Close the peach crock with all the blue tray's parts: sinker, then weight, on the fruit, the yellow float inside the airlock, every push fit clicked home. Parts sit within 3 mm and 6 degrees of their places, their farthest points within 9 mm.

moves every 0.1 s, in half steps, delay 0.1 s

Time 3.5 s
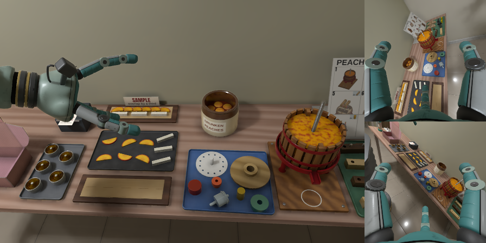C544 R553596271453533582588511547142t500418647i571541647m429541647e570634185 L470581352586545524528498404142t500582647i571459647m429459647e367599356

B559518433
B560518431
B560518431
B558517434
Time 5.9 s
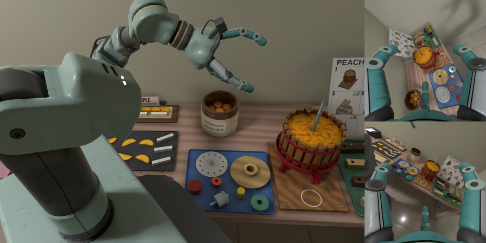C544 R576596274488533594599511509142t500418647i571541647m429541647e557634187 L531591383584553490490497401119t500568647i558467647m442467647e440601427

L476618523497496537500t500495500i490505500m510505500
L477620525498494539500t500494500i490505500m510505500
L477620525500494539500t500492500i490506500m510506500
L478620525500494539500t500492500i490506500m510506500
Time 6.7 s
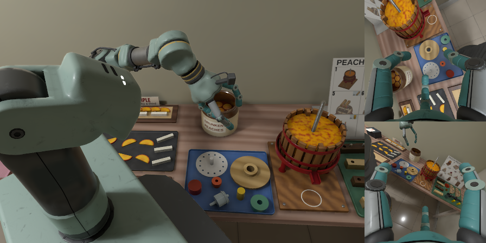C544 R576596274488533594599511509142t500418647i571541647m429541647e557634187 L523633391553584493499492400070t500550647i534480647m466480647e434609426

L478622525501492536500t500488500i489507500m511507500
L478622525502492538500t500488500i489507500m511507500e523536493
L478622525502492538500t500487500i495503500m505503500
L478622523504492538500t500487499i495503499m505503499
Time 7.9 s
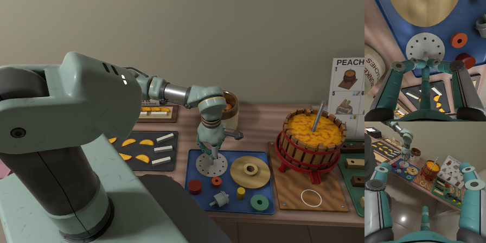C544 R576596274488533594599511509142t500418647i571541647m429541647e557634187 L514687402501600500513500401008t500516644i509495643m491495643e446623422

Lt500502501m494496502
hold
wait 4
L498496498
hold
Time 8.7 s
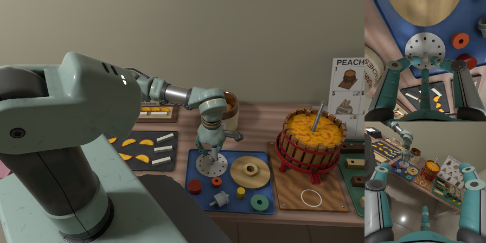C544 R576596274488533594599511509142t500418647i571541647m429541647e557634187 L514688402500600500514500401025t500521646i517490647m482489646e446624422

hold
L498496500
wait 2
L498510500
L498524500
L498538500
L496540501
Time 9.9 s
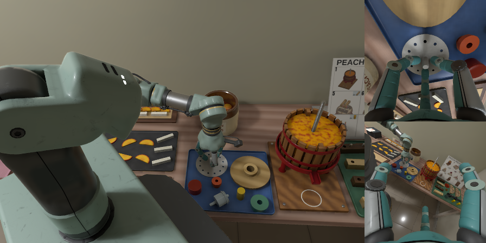C544 R576596274488533594599511509142t500418647i571541647m429541647e557634187 L514696402500600500514500401025t500521646i517490647m482489646e446628421

hold
hold
L498498500t500496500i495503499m504502500
hold
Lt500496500i495503500m504502500
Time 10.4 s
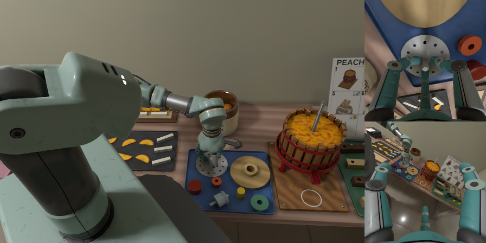C544 R576596273488533594599511509142t500418647i571541647m429541647e557634187 L514697402500600500514500401023t500520646i517490647m483490646e446629421

Lt500496500i496502500m504503500
Lt500496500i496502500m504503500
Lt500496500i496502500m504503500
Lt500501500i499500500m501500500
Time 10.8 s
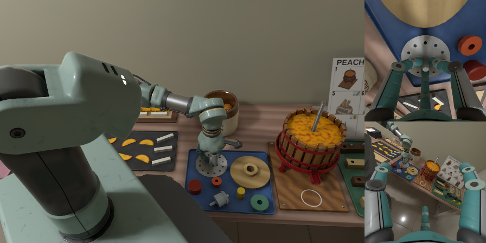C544 R576596273488533594599511509142t500418647i571541647m429541647e557634187 L514697402500600500514500401013t500515646i512493647m487492647e446629421

Lt500496498i495503497m505503497
Lt500492495i490506493m511506493
Lt500489494i487508491m514508491
Lt500490495m513507492
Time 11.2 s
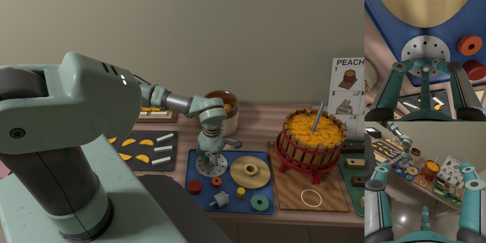C544 R576596274488533594599511509142t500418647i571541647m429541647e557634187 L514697402500600500514500401009t500514646i510494646m489494646e446629421

Li488507493m512507493
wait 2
L498490500
L498474502
L499450506e504480507
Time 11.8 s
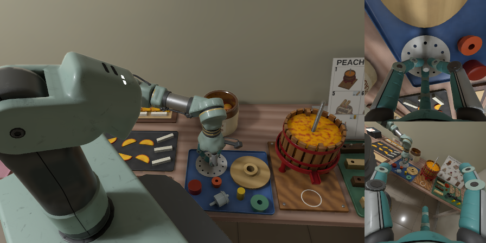C544 R576596273488533594599511509142t500418647i571541647m429541647e557634187 L514697402500600500514500401008t500513646i510494646m489494646e446629421

L501426514e502466512
L505408525e505452515
L506396542e506440517
L511390553500498500500e507434517
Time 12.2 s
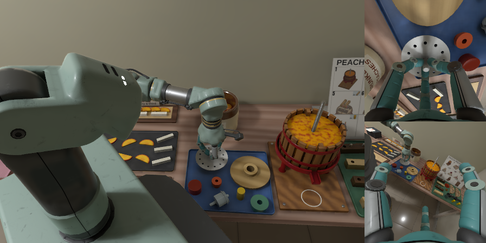C544 R576596274488533594599511509142t500418647i571541647m429541647e557634187 L514687404500600500514500401008t500513646i510494646m489494646e446623422

L513390563e509432514
L514396571e515434511
L516406580500498500500e512442508
L519422594
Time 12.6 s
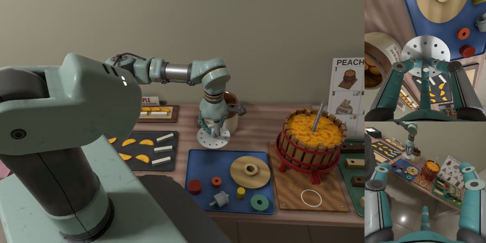C544 R576596274488533594599511509142t500418647i571541647m429541647e557634187 L517669414500600500515500401008t500513646i510494646m489494646e447612425

L521442606
L525466613500498500500
R498498500 L524490618
L524506611i489508493m511508493
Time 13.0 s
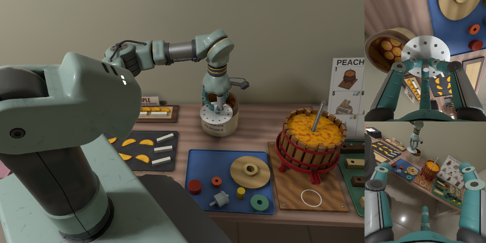C544 R576596274488533594599511509142t500418647i571541647m429541647e557634187 L521658431500600500516500401008t500513646i510494646m489494646e450604426

L521516602
L516518580502498500500
L512516559
L505512536
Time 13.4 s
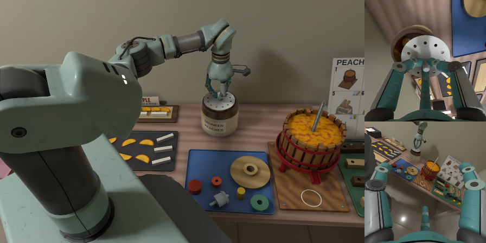C544 R576596274488533594599511509142t500418647i571541647m429541647e557634187 L525660449500600499516499401009t500514646i510495646m489494646e459602424

L502508518
L499506504
hold
hold
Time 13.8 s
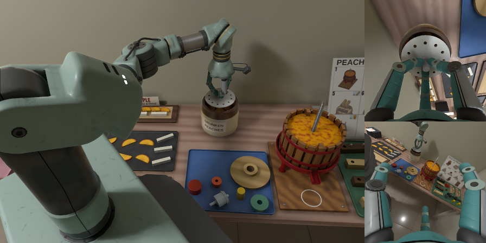C544 R576596274488533594599511509142t500418647i571541647m429541647e557634187 L526662454500600500517500401009t500514646i510495646m489494646e462603423

hold
L496510501
L498524502
L498542502
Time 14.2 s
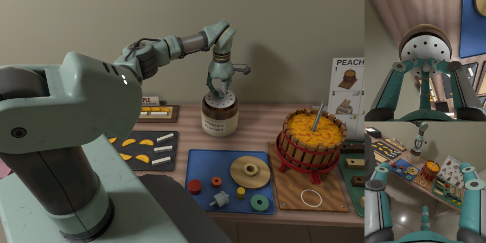C544 R576596274488533594599511509142t500418647i571541647m429541647e557634187 L526662454500600500517500401009t500514646i510495646m489494646e462603423

L498554500498500498500
L496558501
L496558499
L498544498
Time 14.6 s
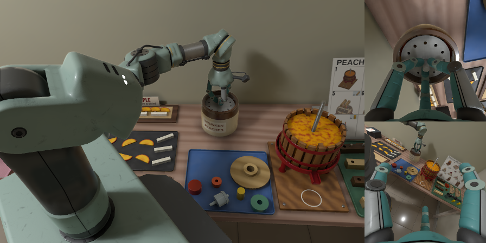C544 R576596274488533594599511509142t500418647i571541647m429541647e557634187 L526671454500600499517499401009t500514646i510495646m489494646e463608422

L498532498
L500516498
hold
L498500498
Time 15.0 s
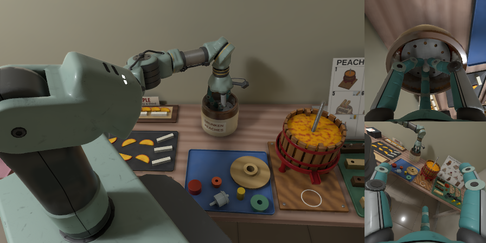C544 R576596274488533594599511509142t500418647i571541647m429541647e557634187 L526678454500600499517499401008t500514646i510495646m489494646e464612421

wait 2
Lt500495498i494504497m506504497
Lt500499500i499500500m501500500
Lt500502500i501499500m499499500
Lt500503500i503499500m498499500
Lt500504500i503499500m497499500
Lt500508500i509495500m492496500
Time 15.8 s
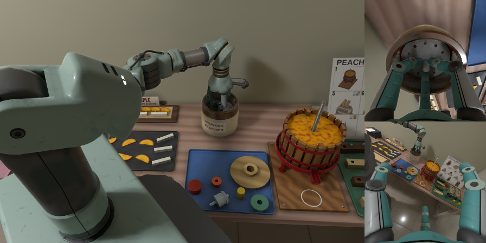C544 R576596274488533594599511509142t500418647i571541647m429541647e557634187 L526678454500600499517499401013t500516646i511493646m487493646e464612421

Lt500512500i513492500m488493500
hold
Li507496501
hold
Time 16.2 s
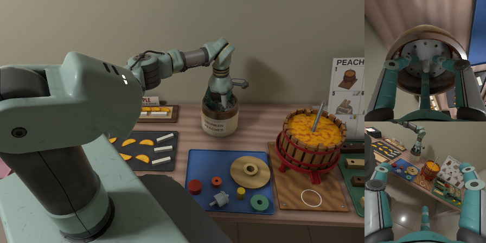C544 R576596274488533594599511509142t500418647i571541647m429541647e557634187 L526678454500600499517499401036t500527646i522487646m477487646e464612421

L498488498
L499472496i502499500
L501448485
L505428464500498500500t500501501i501500500
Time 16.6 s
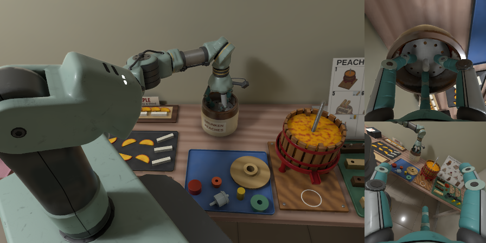C544 R576596274488533594599511509142t500418647i571541647m429541647e557634187 L526677454500600499517499401042t500529646i525486647m475486646e464611421

L513426434500494502500e489478504
L519442402502492502500e491488504
L527470380502492502500
L529496370500492500500
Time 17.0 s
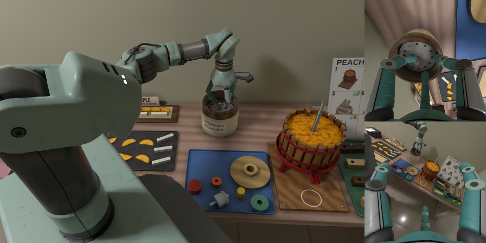C544 R576596274488533594599511509142t500418647i571541647m429541647e557634187 L528666445500600500519500402043t500530647i526485647m475486646e461607423

L530514367500492500500
L528528368500490500500
L526532368500490500500
L527534370500490500500e544544477
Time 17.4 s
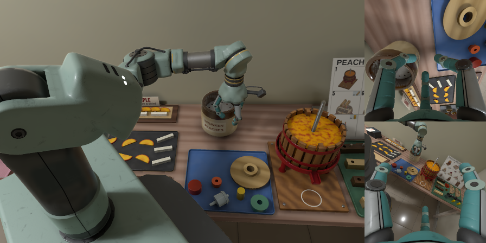C544 R576596274488533594599511509142t500418647i571541647m429541647e557634187 L534667423500600501524501403043t500530647i526485647m475486646e463610422

L527536370500492500500e551548471
L529538370500492500500e556548466
L527540372500492500500e560546461
L527540372500492500500e563538459
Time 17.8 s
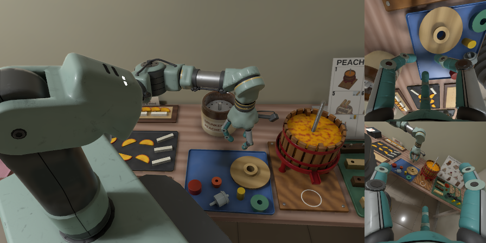C544 R576596274488533594599511509142t500418647i571541647m429541647e557634187 L538673401500600501529501404043t500530647i526485647m475486646e470617418

L526542374500492500500e567532456
L528542374500492500500e572524451
L527542380500492500500e569520449
L523538389500492500500e565520448
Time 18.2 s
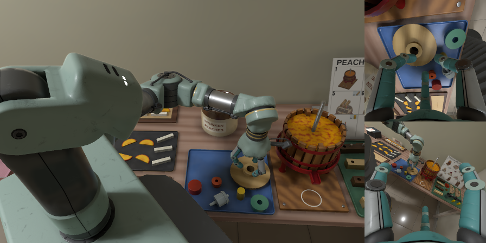C544 R576596273488533594599511509142t500418647i571541647m429541647e557634187 L543680382499600502534502406043t500530647i526485647m475486646e481623411

L518534409500494500500e554514454
L511526433500494500500e542508465
L506514460
L502506481
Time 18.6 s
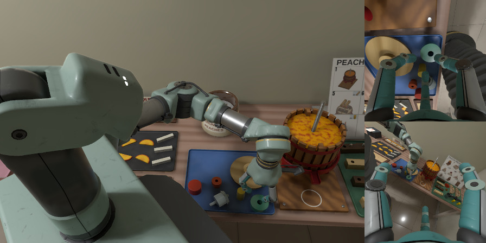C544 R576596273488533594599511509142t500418647i571541647m429541647e557634187 L547687363499600502537502407043t500530647i526485647m475486646e491625403

hold
L498498498
hold
hold
L498510500t500508500i507496500m492496501
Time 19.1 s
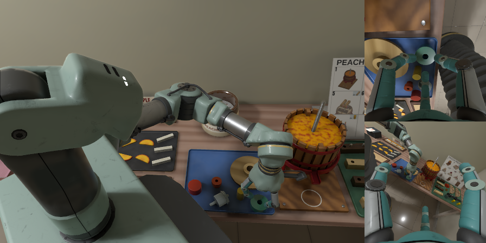C544 R576596274488533594599511509142t500418647i571541647m429541647e558634187 L548688359499600502539502408043t500530647i526485647m475486646e493626401

L498524500t500511500i509494500m490494501
L498538500i508495500m491495500
L498540500
L498536500
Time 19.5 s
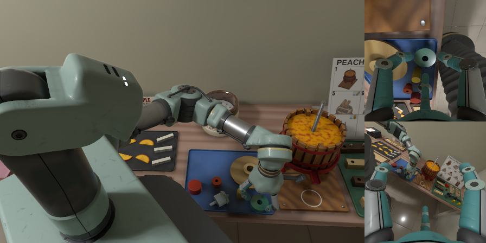C544 R576596273488533594599511509142t500418647i571541647m429541647e557634187 L548692359499600502539502408062t500539647i534481647m466481647e492628401

L496528499
L496516501
hold
hold
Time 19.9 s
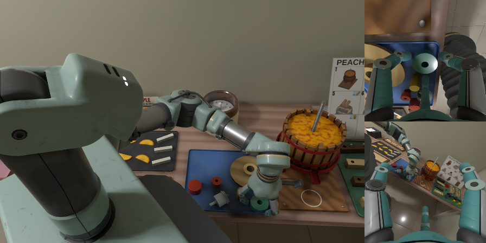C544 R576596274488533594599511509142t500418647i571541647m429541647e557634187 L548697359499600502539502408065t500541647i535480647m465480646e492631399

hold
hold
Lt500491500i493504500m507504500
Lt500498500i498501500m502501500
Lt500494498i493504498m507504498
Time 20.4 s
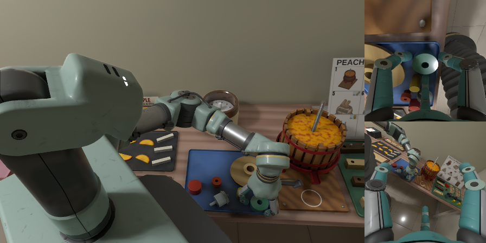C544 R576596274488533594599511509142t500418647i571541647m429541647e557634187 L548698359499600502539502408062t500539647i534481647m466480647e491631399

Lt500490497i488507496m512507497
Lt500487496i485509495m515508495
Lm512507497
Lt500488497i486507496m510506497
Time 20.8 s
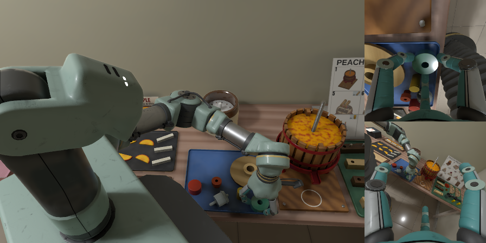C544 R576596273488533594599511509142t500418647i571541647m429541647e557634187 L548698359499600502538502408051t500535646i530484646m473484645e491631399

Lm509507497
Li485506496
hold
L498488502
L497470505
L493446518
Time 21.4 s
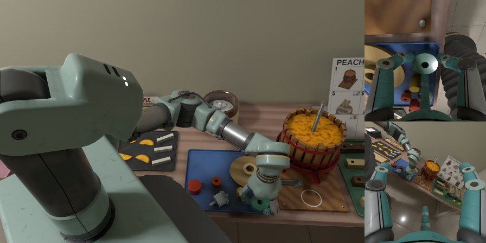C544 R576596274488533594599511509142t500418647i571541647m429541647e557634187 L548698359499600502538502408051t500534646i530484646m473484645e491631400

L489424537
L482410563i487507496m512507496e472444544
L477406586
L473412601
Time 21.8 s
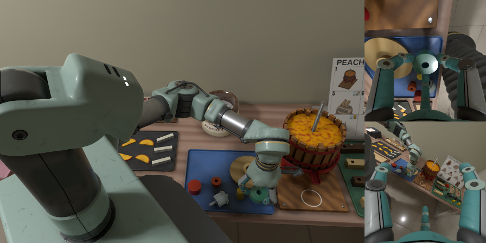C544 R576596273488533594599511509142t500418647i571541647m429541647e557634187 L547687365499600502539502408050t500533646i528483646m471484646e490624404

L471420610
L470428616
L469432620
L468440623
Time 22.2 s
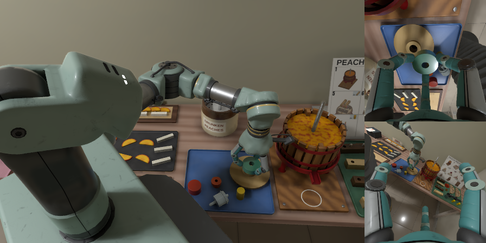C544 R576596274488533594599511509142t500418647i571541647m429541647e557634187 L542673383499600502539502408050t500533646i528483646m471484646e480613414

L466448627
L465458629e444466528
L465466631i488508496m512506496e451474522
L466474633
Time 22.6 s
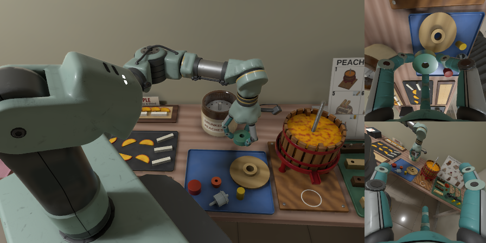C544 R576596274488533594599511509142t500418647i571541647m429541647e557634187 L538665401499600502539502408050t500533646i528483646m471484646e469604420

L466480633
L464490636
L466498633
L465506629
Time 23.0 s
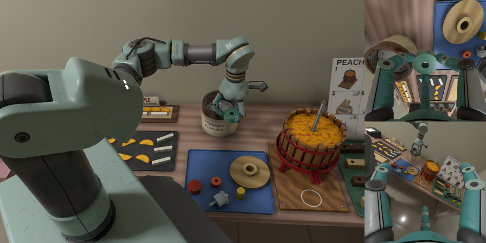C544 R576596274488533594599511509142t500418647i571541647m429541647e558634187 L532661427499600502539502408050t500533646i529484646m472484646e462601423

L469510619
L473510597
L480508571
L488504543
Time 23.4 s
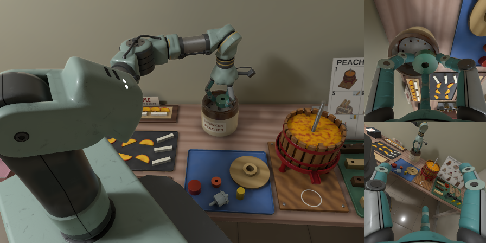C544 R576596274488533594599511509142t500418647i571541647m429541647e558634187 L527663448499600501539502408050t500533646i529484646m472484646e461600423

L494500522
hold
hold
hold
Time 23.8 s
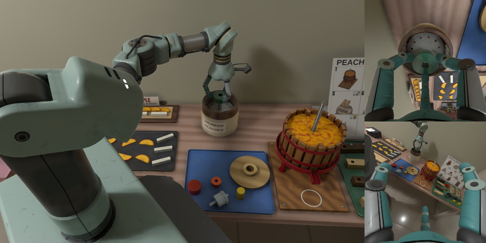C544 R576596274488533594599511509142t500418647i571541647m429541647e558634187 L526664454499600502539502408050t500533646i529484646m472484646e463600423

L496506499500500498500
L494518501497500496500i487507496m512506496
L494536501
L496544501
L498548498
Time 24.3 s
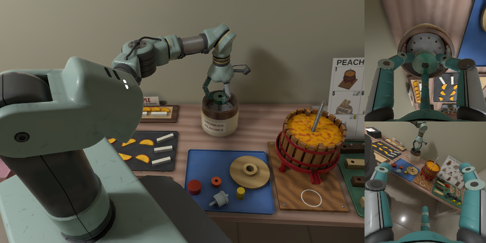C544 R576596274488533594599511509142t500418647i571541647m429541647e558634187 L526666454500600501539501408050t500533646i529484646m472484646e462602423

L500544498
L498536498
L498526498
hold
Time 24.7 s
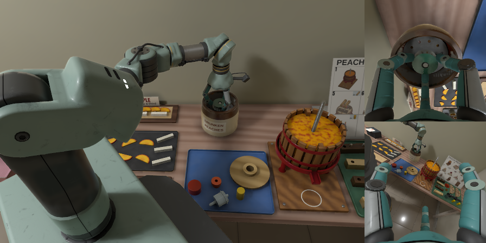C544 R576596274488533594599511509142t500418647i571541647m429541647e558634187 L526675454500600500539500408050t500533646i529484646m472483646e463607423

hold
hold
hold
Lt500495499i493503498m506503498
Lt500501500i500500501m501500500
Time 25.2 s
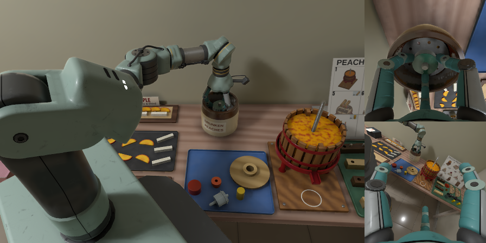C544 R576596273488533594599511509142t500418647i571541647m429541647e558634187 L526676454500600501539501408050t500533646i529483646m472484646e463608422

Lt500501500i501499500m499499500
L496500501t500501500i502499500m499499500
Lm499499500
hold
